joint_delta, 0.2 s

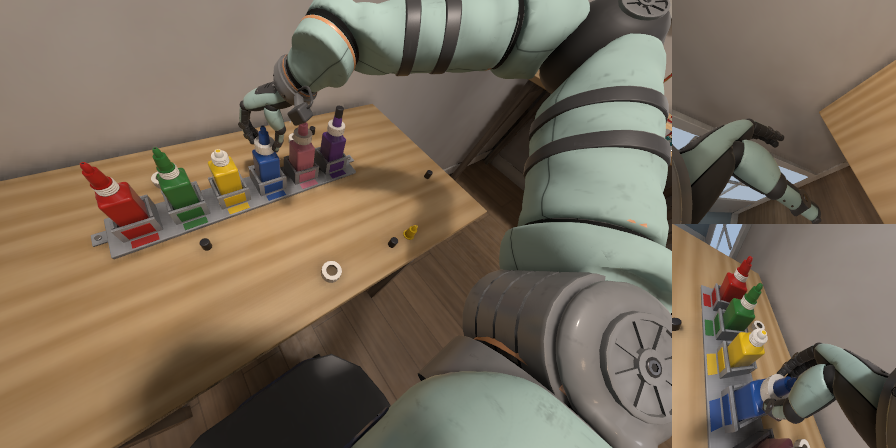R joints 126 80 -103 115 -101 49 -166, 559 -169 118, 0 0 -100, 81 59 0, 30, tips 13 18 104, 17 61 105, 3 61 105. L joints 117 115 -61 120 131 -112 87, 441 388 284, 0 0 -100, -95 -30 0, 81, tips 13 10 103, 18 -89 104, 3 -90 105. Torso joints 119. Base. Camera 215 -46 407, 38 -41 -82, -53 -83 17

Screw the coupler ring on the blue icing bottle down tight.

R506498496508469509549483t503530489i500480494m500490496 B500500500
